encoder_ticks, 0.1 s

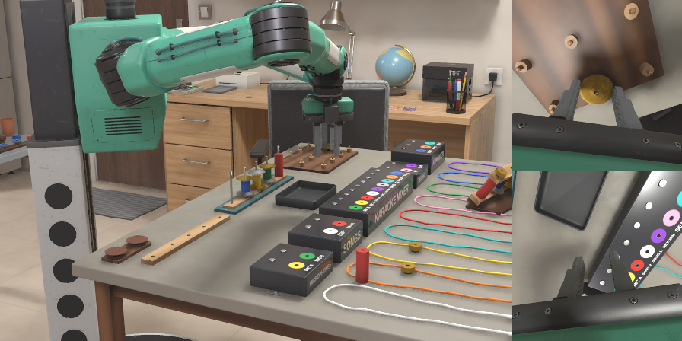R joints 109 44 -113 115 -81 75 -23, 505 -176 151, 0 0 -100, 100 0 0, 34. L joints 90 51 -107 86 91 -73 55, 630 375 27, 0 0 -100, -35 94 0, 44. Torso joints 589. Base. Camera 156 -1776 569, 11 96 -27, 99 -12 -2
3287,2544,760,3357,1129,2902,1789,34,3069,2630,826,3025,3083,1217,2675,44,589,0,0,2048

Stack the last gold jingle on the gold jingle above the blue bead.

3286,2545,762,3358,1128,2903,1789,34,3096,2632,816,3035,3096,1205,2678,35,589,0,0,2048
